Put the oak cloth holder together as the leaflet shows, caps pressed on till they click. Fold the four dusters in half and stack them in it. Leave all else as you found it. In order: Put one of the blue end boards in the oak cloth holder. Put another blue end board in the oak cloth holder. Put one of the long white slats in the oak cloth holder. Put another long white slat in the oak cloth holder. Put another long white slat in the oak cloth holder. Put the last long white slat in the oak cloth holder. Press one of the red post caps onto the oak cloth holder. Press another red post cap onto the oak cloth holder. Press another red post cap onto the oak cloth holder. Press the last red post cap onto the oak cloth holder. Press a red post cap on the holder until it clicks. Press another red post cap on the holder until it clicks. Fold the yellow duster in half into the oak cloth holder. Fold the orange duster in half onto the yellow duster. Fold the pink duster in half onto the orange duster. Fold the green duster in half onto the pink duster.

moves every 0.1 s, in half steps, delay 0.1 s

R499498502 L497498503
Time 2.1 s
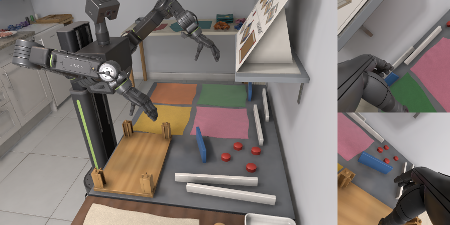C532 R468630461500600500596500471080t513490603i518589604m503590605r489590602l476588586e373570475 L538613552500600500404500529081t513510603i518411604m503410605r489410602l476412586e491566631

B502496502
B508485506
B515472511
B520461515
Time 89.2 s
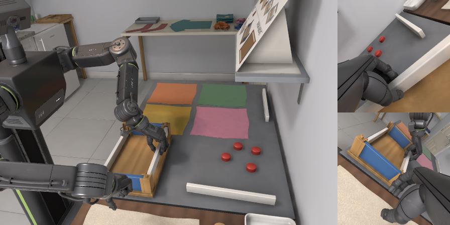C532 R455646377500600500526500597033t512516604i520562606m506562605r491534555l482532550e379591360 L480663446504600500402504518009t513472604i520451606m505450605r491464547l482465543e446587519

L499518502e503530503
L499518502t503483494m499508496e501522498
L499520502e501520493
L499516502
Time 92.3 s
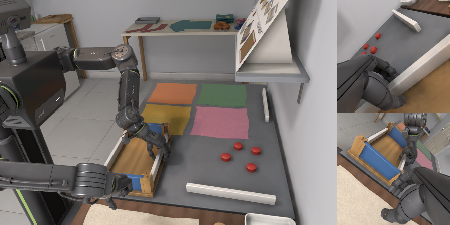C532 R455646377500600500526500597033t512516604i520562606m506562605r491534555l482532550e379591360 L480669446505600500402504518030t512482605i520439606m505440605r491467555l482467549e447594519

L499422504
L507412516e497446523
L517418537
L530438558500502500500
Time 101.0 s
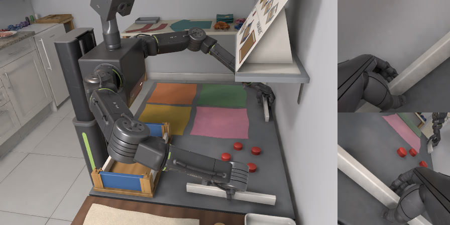C532 R539673401500600500526500597030t512518604i520560606m506560605r491534555l482532550e468602386 L610673541513599497404514523027t512481605i520441606m505441605r491467555l482467549e527599588

Rt500504500i500493499m500494500 Lt500495500i499508499m500505500
Rt500504500i500493499m500494500 Lt500495500i499508499m500505500
Rt500504500i500494500m500494500 Lt500495500i500507500m500505500
Rt500504500i500495500m500494500 Lt500495500i500501500m500505500
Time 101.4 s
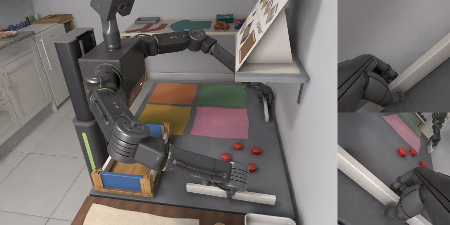C532 R539673401500600500526500597017t512523604i520551605m506553606r491534555l482532550e468601386 L610673541513599497404514523014t512475605i520450606m505447606r491467555l482467549e527599588

Rt500504500i500501500m500494500 Lt500500499m500506500
Rt500505500m500494500 Li499500499m500503500
Rt500504499i500496499m500498499 Lt501491497i499508498m500503498
Rt501510497i499492498m499495496r500500498l500501499 Lt502483495i498511497m500505496r500500498l501500498
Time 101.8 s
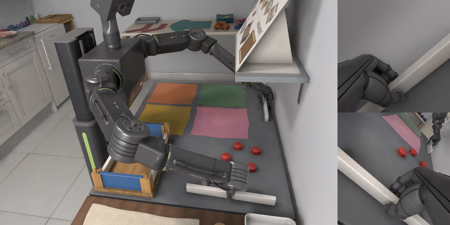C532 R539673401500600500526500597012t513526605i520551605m506549607r491534555l482532550e468601386 L610673541513599497404514523012t512475604i520450606m505451606r491467555l482467549e527599588

R497500500t502516494i498489497m499491494l501500498 Lt502478493i498512496m500507495
Rt502518494m499491495r500500497 Lr500500497
Rt502518494i498490497m499491496l501501498 Li498512496l501500498
Rr500500498l501500498 Lt502481494r500500498
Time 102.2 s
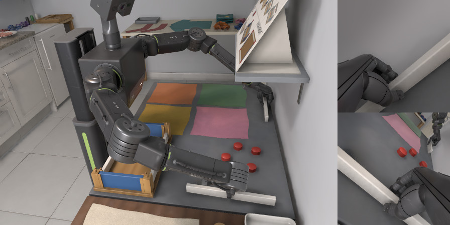C532 R539673401500600500526500597009t513527604i520548605m505548605r491534553l482533548e468602386 L610673541513599497404514523009t512473604i520452606m506451605r491467553l482467548e527599588

Rr500500498 Lt502481493r500500498l500500498
Rr500500498l500500498
Lr500500498l500500498
R499498502r500500498l500500498
R499490502 L497496500i497513495m499508497r500500498l500499498
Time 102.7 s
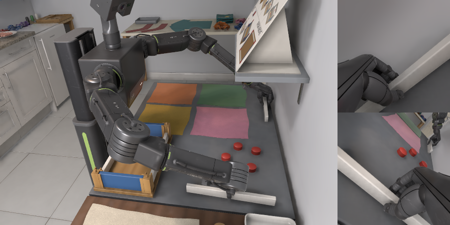C532 R539673401500600500526500597009t512526604i520548606m505548605r492534550l482533545e468602386 L610673541513599497404514523009t513472605i521452606m506451605r492467550l482467545e527599588

R499478502 L497490500
R499464502r500501498l500501499 L496484502e500488500
R496452502 L493480502t503481493r500499499l500499499e500484503
R496446502 L492480504
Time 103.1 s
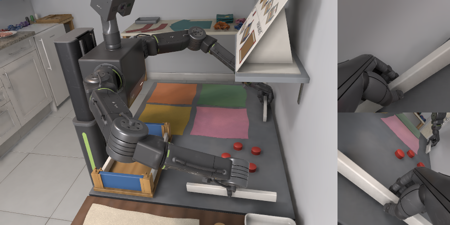C532 R539670401500600500526500597009t512526604i520548606m504548605r492534549l482533544e467600385 L610672541513599497404514523009t512472604i521452606m505450605r492467549l482466543e527599588

R497446503 L493478502
R495448509499502502500 L493480502
R495452516499506502500e490476497 L493480502r500499499
R487462528497516503500e478474492 L491480505
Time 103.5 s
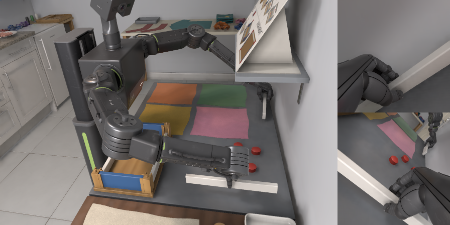C532 R539660402500600500526500596009t512526604i520548606m504548605r492535548l482534543e464597384 L609668541513599497404514523009t512473605i521452606m505450605r492466548l482465543e526596589

R484472539497524503500 L488478506
R481478549497528503500 L485480509
R481482552496528502500 L482480509
R480484553496528502500 L480482515t504481493r500499499
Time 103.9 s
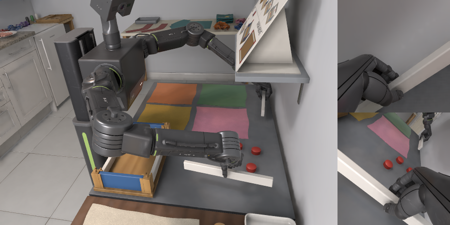C532 R536655409498600498540503592009t512526604i520548606m504548605r492535548l482534543e459593382 L608665542514599497404514523009t512472605i521452606m505450605r492465547l482465543e525594592

R479486555496530502500 L476484517500500503500
R479486555497530503500t501518494i498490496m500492497r500501499l500501499 L474486520
R479486555497530503500 L471486520500498503500
R480484553496530505500e494478501 L471488520500498503500
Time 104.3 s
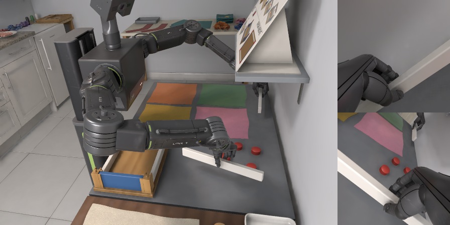C532 R533653419496600495556506582009t512526604i519548606m505548605r492535547l482535543e454590381 L604662545513599497403513523009t512473605i521452606m505450605r492464547l482465543e522592596

R480486553496530505500e499482502 L469490519
R480486553496530505500e503488503 L469488516499500504500
R482488555497530503500 L467486512499500504500
R483488553496530502500 L468484505502500504500
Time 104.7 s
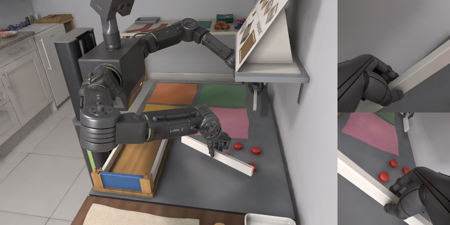C532 R530651428492599494571510570009t511526604i519548606m505548606r492536547l482535543e453587381 L599660549511599497403511522009t512473605i521452606m505450605r492464547l482465543e519591601

R483490553496528502500 L467484499502500504500
R483490553496528505500 L471482492t504481493i497514494
R485492554496530505500 L472482487499500504500
R485492554498530506500 L473482483501498506500e500484497
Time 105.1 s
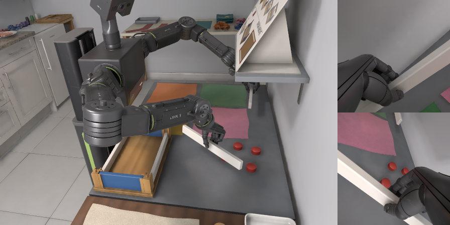C532 R527649437489599493582513556009t511526604i519548606m505548606r492536547l482535543e456585382 L593657548509600498403509522009t512473605i521453606m505451605r492464547l482465543e517589605

R487494554498530506500 L473482479e502484494
R487494551498528509500 L475484477502500504500e503486493
R489494552498528509500 L476484476e503488493
R489496552500530510500 L479484475500500503500
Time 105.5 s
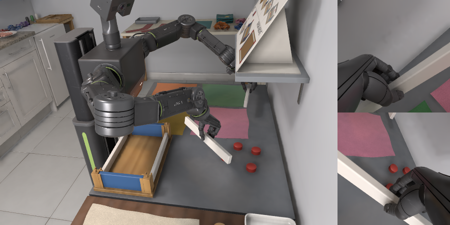C532 R525648447483598493590518540009t511526604i519548606m505548606r492536547l482535543e462581385 L589655545506600499403506521009t512473605i522453606m505451605r492464547l482465543e516587605

R489496552498530509500 L480484474500500503500
R489498552499530507500 L480484474500500503500t505481493
R490498554499528507500 L481484472500500503500
R490500554500528510500e555478544 L481484472500500503500
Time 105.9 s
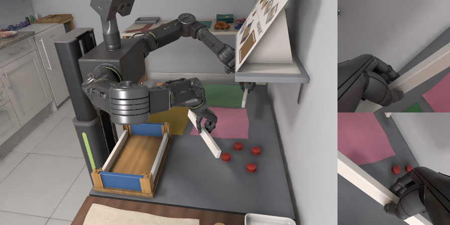C532 R523648457477597496595523522009t511526604i519548606m505548606r492536547l482535543e471578391 L585652540505600499402505521009t513473605i522453606m505451605r492464547l482465543e517585603

R491500552500528510500 L481484472500500503500
R491500552498530509500 L480484474500500503500
R491500552498528509500 L480484474500500503500
R490500551498528509500 L480484471500500503500
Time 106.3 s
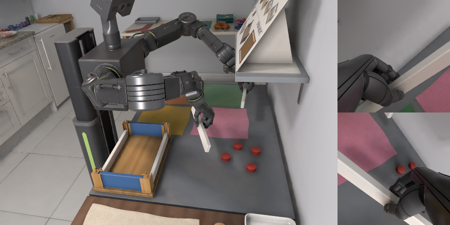C532 R522648466471596500596529504009t511526604i519548606m505548606r492536547l482535543e481574398 L582650535503600499402503521009t513474605i522453606m505451605r492464547l482465543e518583601

R490500551499528507500e545478556 L481484472500500503500
R491498547499526507500e539478554 L483486476500500503500
R493498541499522507500e532484546 L483488479500500503500
R493500531501518506500 L487490484t505480493i495514494m500506497
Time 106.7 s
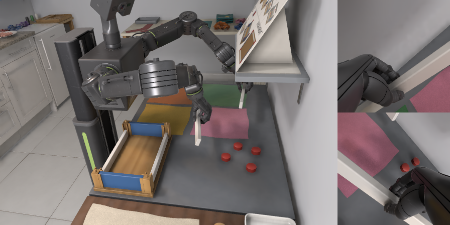C532 R520648475466594505593534488009t511526604i519548606m505548606r492536547l482535543e489571408 L579647531501600499402501521009t513474605i522453606m505451605r492464547l482465543e519581599

R495500519500512503500 L490492487
hold
R496498505500502500500t503517494i499490496m500492496
hold
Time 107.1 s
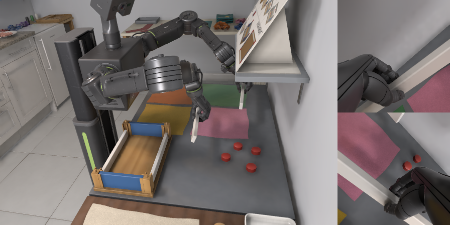C532 R520648479465593507592536482009t511526604i519548606m505548606r492536547l482535543e492570413 L578646529500600499402501521009t513474605i521453606m506451605r492464547l482465543e519581598

hold
hold
R498498499
B495497500
B486493500
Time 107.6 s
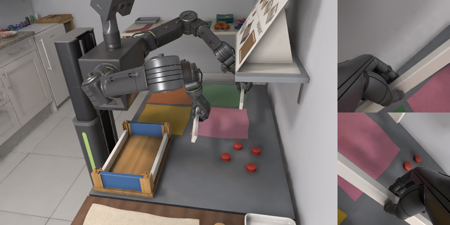C532 R520648479465593507592536481009t512526604i520547606m505548606r492536547l482535543e493570413 L578646529500600499402501521009t513474605i521453606m506451605r492464547l482465543e519581598

B477488500
B468483500
B460479500
B454476500
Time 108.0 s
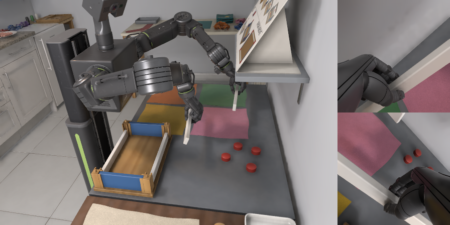C532 R510648476465593507592536482009t512526604i520547606m505548606r492536547l482535543e482570410 L568646526500600499402500521009t513474605i521453606m506451605r492464547l482465543e509580595

B449473500
B445471500
B442470500
Rt504518494i498490496 B441469500
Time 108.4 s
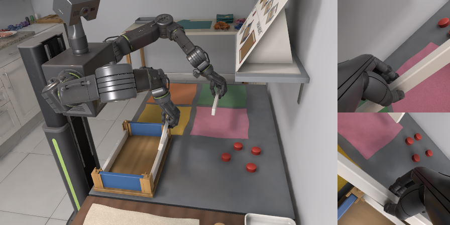C532 R486648469465593507591536481009t512526604i520547606m505548606r492536547l482535543e458570403 L544646519500600499402500521009t513474605i521453606m506451605r492464547l482465543e485581588

B442470500
B445471500
B450474500
B456477500
